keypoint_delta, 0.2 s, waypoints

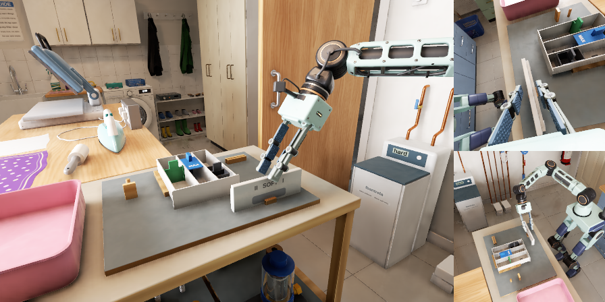R 91 251 544, -52 81 -25, -43 1 90, 36. Base. Camera 348, -1 35 94, 100 4 0

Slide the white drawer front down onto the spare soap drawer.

R497505499498500504502500496
